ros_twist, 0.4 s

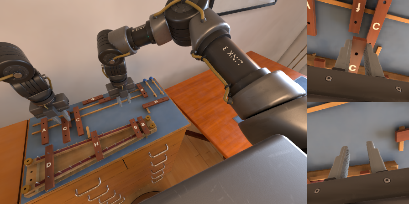R 557 -63 1036, 0 0 -100, 9 -100 0, 32. L 558 202 1041, 1 1 -100, 7 -100 -1, 23. Base. Camera 121 -29 1522, 60 -25 -76, -39 -92 0

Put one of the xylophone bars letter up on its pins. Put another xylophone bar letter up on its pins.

right_twist: {linear: {x: 0.186, y: -0.205, z: -0.004}, angular: {x: 0.01, y: 0.01, z: 0.00}}
right_gripper: {position: 0.036}
left_twist: {linear: {x: -0.157, y: -0.221, z: -0.002}, angular: {x: 0.00, y: 0.00, z: 0.00}}
left_gripper: {position: 0.000}
cmd_vel: {linear: {x: 0.000, y: 0.000}, angular: {z: 0.000}}
